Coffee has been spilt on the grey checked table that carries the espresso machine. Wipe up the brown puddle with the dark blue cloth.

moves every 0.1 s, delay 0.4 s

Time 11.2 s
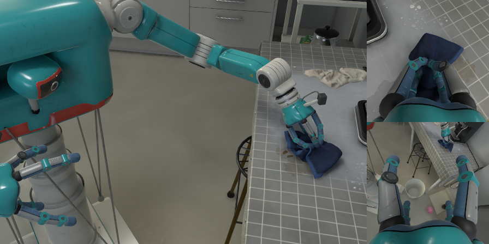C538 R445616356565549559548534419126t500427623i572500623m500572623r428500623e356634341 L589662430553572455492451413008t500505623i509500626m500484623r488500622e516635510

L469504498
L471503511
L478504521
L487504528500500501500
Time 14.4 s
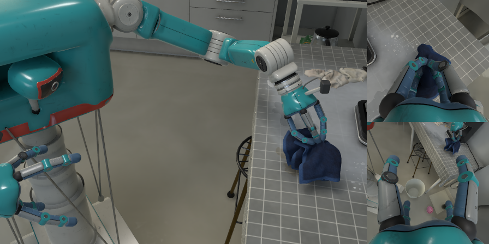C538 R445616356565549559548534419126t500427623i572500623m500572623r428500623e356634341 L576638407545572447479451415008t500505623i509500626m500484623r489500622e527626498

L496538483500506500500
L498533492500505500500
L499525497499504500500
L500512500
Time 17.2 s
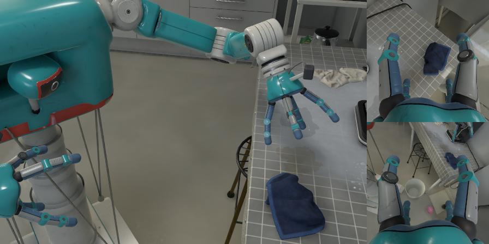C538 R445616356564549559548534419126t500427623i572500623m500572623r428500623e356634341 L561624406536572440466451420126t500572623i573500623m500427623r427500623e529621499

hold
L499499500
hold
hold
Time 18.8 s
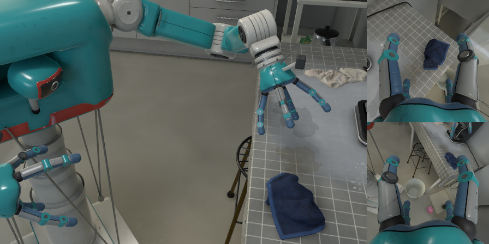C538 R445616356565549559548534419126t500427623i572500623m500572623r428500623e356634341 L560622408535572440466451420126t500572623i573500623m500427623r427500623e529620502

done
